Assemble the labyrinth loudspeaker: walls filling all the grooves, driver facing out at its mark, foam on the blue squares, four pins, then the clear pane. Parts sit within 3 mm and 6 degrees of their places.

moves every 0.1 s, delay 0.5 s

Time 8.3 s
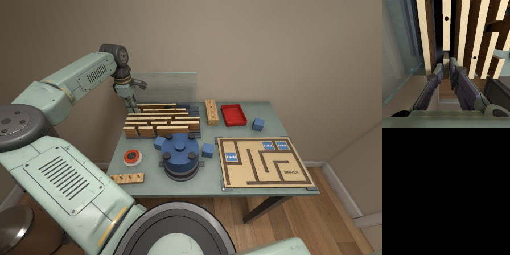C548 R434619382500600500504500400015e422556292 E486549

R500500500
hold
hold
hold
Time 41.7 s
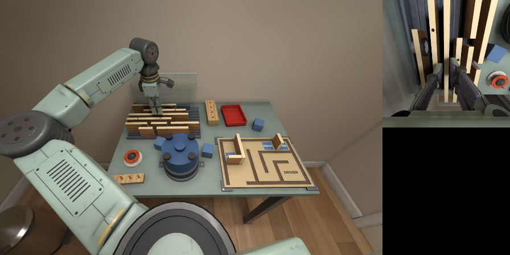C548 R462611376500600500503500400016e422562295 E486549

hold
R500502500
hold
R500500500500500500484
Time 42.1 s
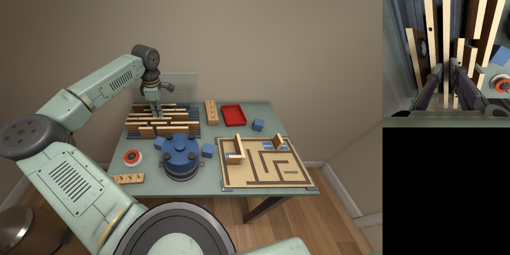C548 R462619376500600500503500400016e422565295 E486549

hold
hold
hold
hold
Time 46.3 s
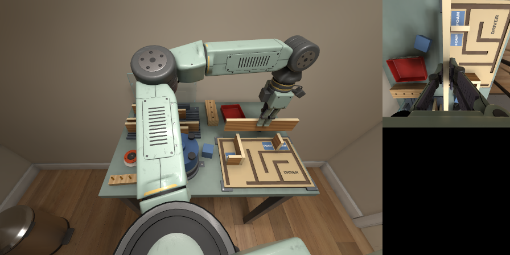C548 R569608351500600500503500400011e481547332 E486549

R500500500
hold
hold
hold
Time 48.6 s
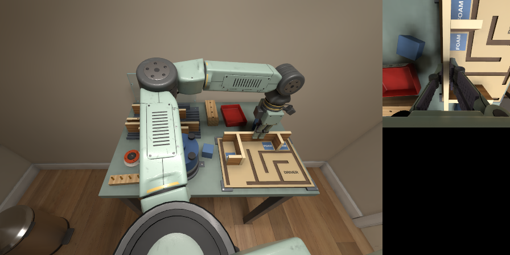C548 R569619350500600500502500400011e480552333 E486549

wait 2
R500496500
R500490500
R499480501
R497470501
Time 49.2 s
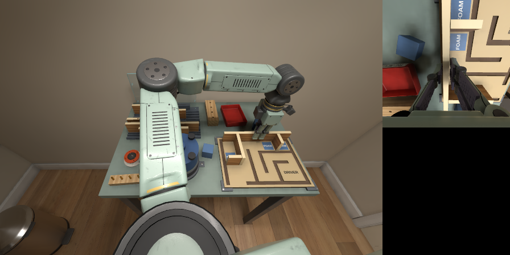C548 R569620350500600500502500400017e480553333 E486549

R488465502
R475467504
R461473507
R451480509
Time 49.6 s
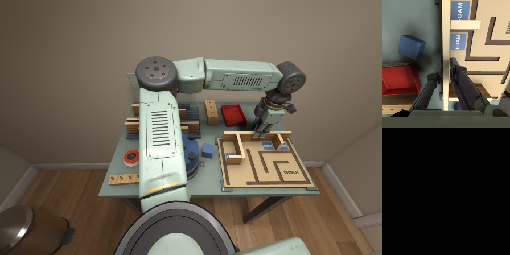C548 R569616350500600500502500400017e480551333 E486549

R446486510
R443489511e455502480
R443491511e457505479
R444493510
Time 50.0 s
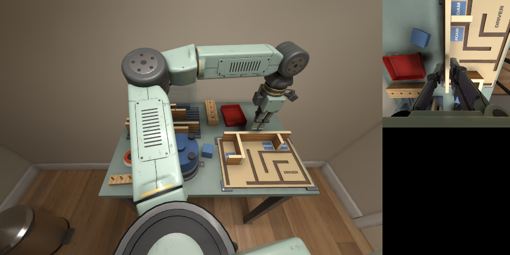C548 R560602351500600501502501400017e472545328 E486549

R443494511
R443495511
R442497511
R443498510
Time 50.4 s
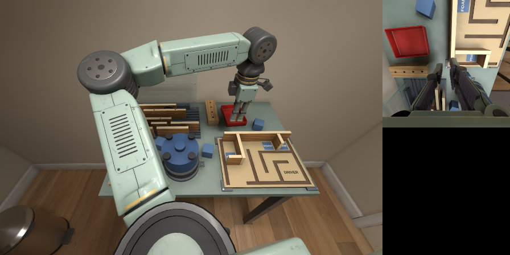C548 R537597355501600501502501400017e454545320 E486549

R443500510
R443502510
R444504510
R442505511
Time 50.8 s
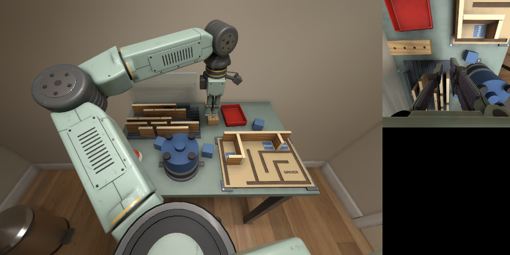C548 R513595359501600501502501400017e438547309 E486549

R443507510
R444508510
R445512510
R447515510500499501500
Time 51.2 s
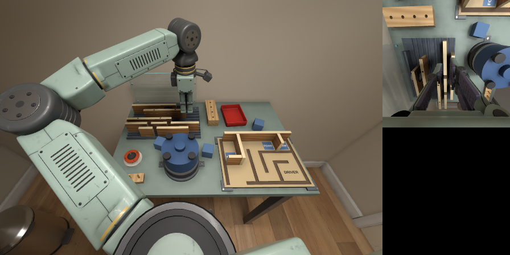C548 R490596363501600501502501400017e428551299 E486549

R456520508
R468524505
R482524503
R493519501500500500500
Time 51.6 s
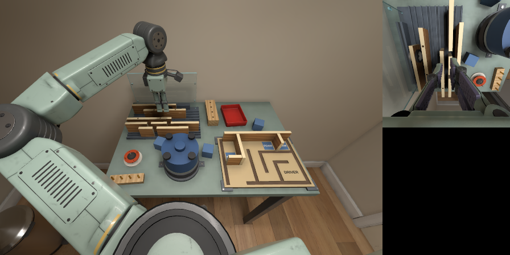C548 R467599366500600500502500400017e421555290 E486549

R499510501
R501504500
hold
hold
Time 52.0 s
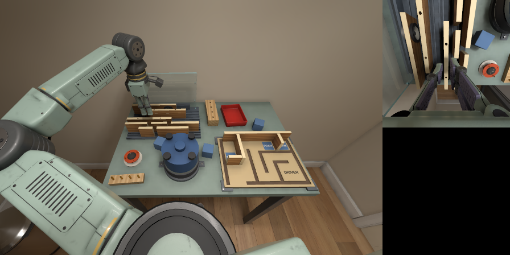C548 R452608368500600500503500400017e418561286 E486549

hold
hold
hold
hold
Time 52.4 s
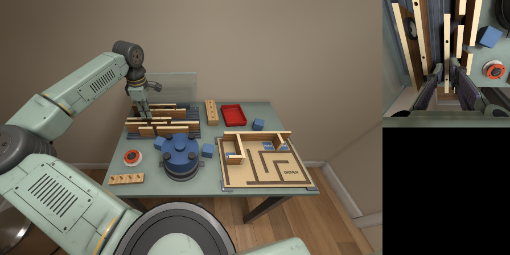C548 R452611369500600500503500400017e417562286 E486549

R500502499
R499504499
R499508499
R500510500
R500515500
R500518501
R500516500
R500510500
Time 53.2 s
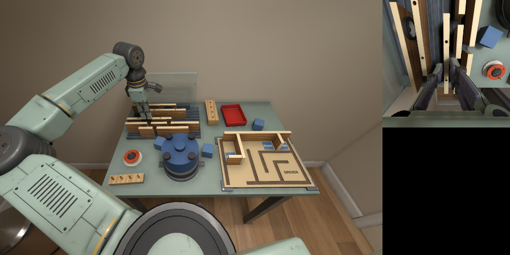C548 R452613368500600500503500400017e417563286 E486549

R500504500
hold
hold
R500500500500500500484
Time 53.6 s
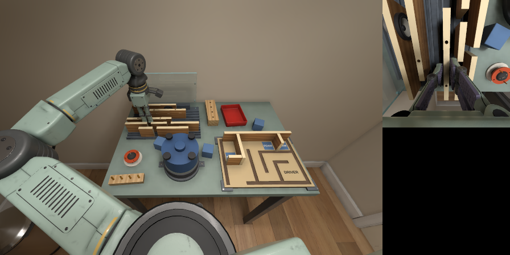C548 R452619368500600500503500400017e417566286 E486549

hold
hold
hold
hold
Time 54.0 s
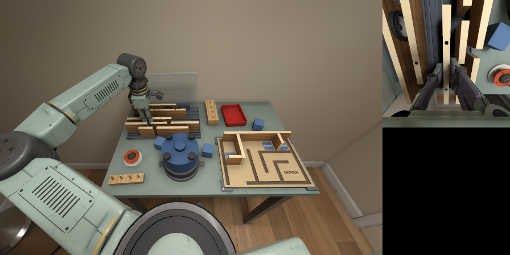C548 R452620368500600500503500400017e416566286 E486549

hold
hold
hold
hold
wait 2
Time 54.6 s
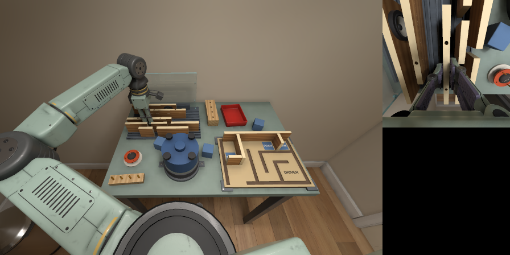C548 R452620368500600500503500400012e416566286 E486549

hold
hold
hold
hold
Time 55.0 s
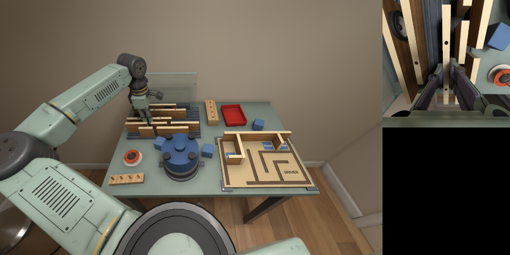C548 R452620368500600500503500400012e416566286 E486549

R500493500
R500485500
R500471500
R501460500500502500500
R503451499500508500500
R506449496500514500500e508465499
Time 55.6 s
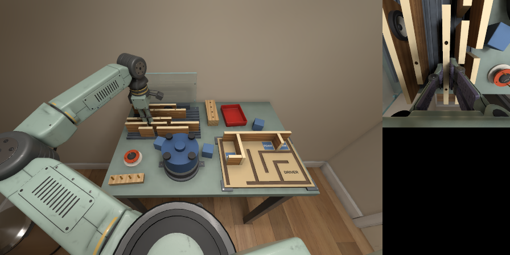C548 R452618368500600500503500400012e417566286 E486549

R511451493500517500500e509465498
R518453490500519500500e509471499
R526462486499519500500
R532468483499520500500
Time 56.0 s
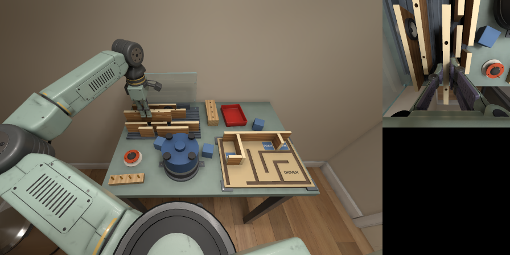C548 R453602368500600500496500400012e418559286 E486549

R538475479500520500500
R541482477500520500500
R542490476500519500500
R543495476499519499500
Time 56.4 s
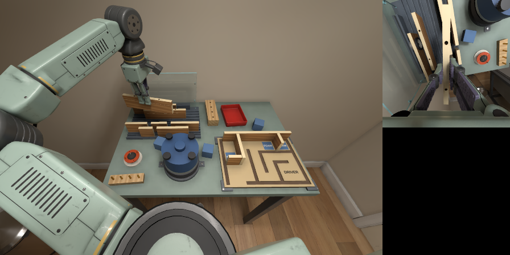C548 R459585364500600500473500404012e421547286 E486549

R544499475499519499500
R545501475499520499500
R545502475500520500500
R544503476499519500500
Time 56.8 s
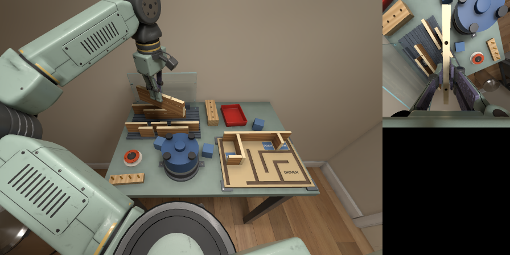C548 R476577356499600501447500415012e424543287 E486549

R544505476499519499500
R543508476499519499500
R543513476500520499500
R541517479500519499500
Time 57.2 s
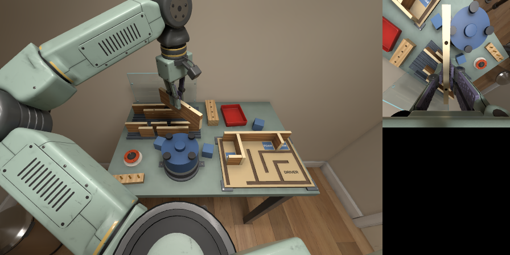C548 R494577346500600500426500433012e427543292 E486549

R540522480500519499500
R538526481500519500500e521505524
R533532483500520500500e519509523
R526537486500519499500
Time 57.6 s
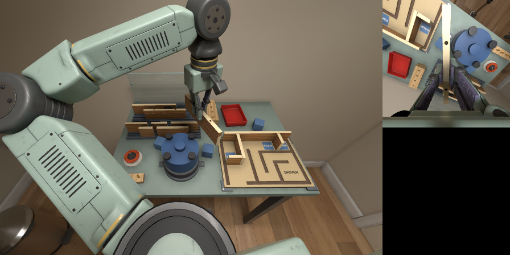C548 R512581336500600500410500456012e433543301 E486549

R515540492499515499500
R507540497500510500500
R502536500500505500500
R500531500
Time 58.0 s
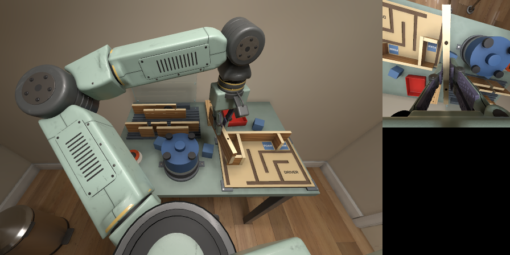C548 R528592328499600500402499482012e441546311 E486549

R499523500
R500515499
R500506500
hold
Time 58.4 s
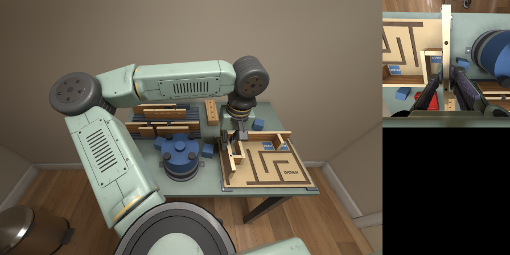C548 R532608326500600500400500498012e443554316 E486549

hold
hold
hold
hold
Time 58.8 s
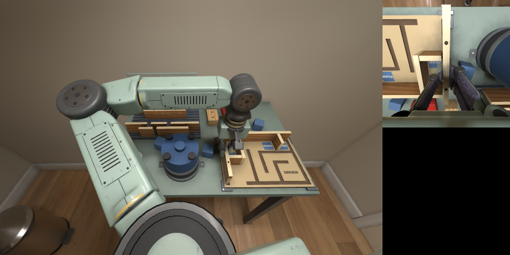C548 R532615326500600500400500498012e442558317 E486549

hold
R501505500
R503510500500499499500
R503509499
R502505499
R501502500
R501501500
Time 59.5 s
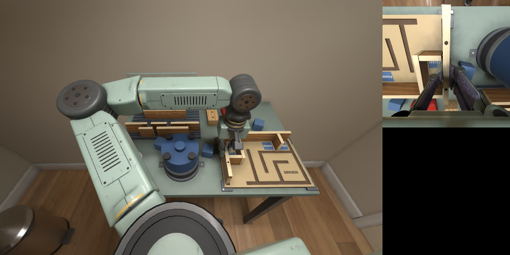C548 R532616326500600500400500498012e442558317 E486549

R502500500
R502500500
R501501500
R500502500
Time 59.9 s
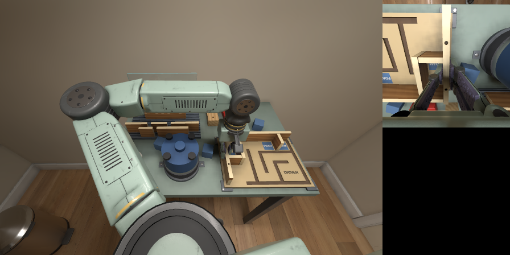C548 R533619326501600500400501498012e443559317 E486549

R500503500
R499503500
hold
hold
